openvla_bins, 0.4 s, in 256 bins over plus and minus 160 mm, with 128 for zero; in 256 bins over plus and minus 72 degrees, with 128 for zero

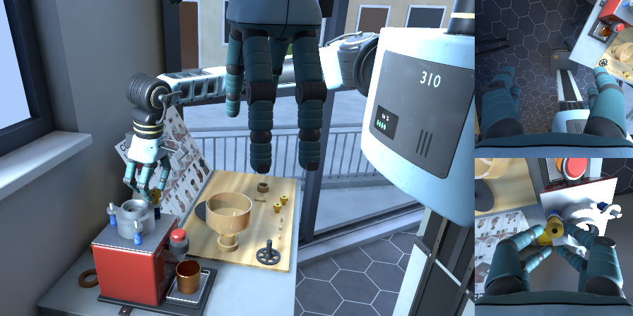R -199 68 756, -12 89 45, -36 38 -85, 31, tips 18 -23 131, 19 25 131, -19 12 128, -19 -12 128. L 24 -30 307, -3 91 42, -17 -41 89, 112, tips 19 66 131, 19 -66 131, -19 -66 131, -19 66 131. Base. Camera 605, 3 -91 -42

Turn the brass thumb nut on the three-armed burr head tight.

127 128 125 129 109 119 71 129 128 128 128 125 128 128 131 129 128 125 129 128 128 128 128 128 128 255 128 128 128 128 128 128 128 128 128 128 128 128 128 128 128
